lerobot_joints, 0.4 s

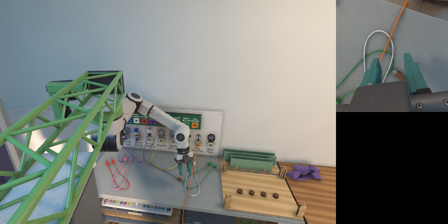R joints 3 92 116 107 -94 -55 58, 524 -346 139, -19 -10 -98, -27 96 -5, 40. Torso joints 536. Base. Camera -387 -212 930, 91 -4 -42, -4 -100 0
{"j1.pos": 3.4, "j2.pos": 92.4, "j3.pos": 116.4, "j4.pos": 107.2, "j5.pos": -93.8, "j6.pos": -55.2, "j7.pos": 58.2, "grip.pos": 42, "t1.pos": 536.5, "forward.pos": 0.0, "left.pos": 0.0, "turn_left.pos": 0.0}

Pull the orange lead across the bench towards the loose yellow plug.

{"j1.pos": 8.3, "j2.pos": 88.6, "j3.pos": 119.8, "j4.pos": 107.1, "j5.pos": -92.1, "j6.pos": -57.4, "j7.pos": 71.7, "grip.pos": 42, "t1.pos": 534.3, "forward.pos": 0.1, "left.pos": 0.0, "turn_left.pos": 0.0}
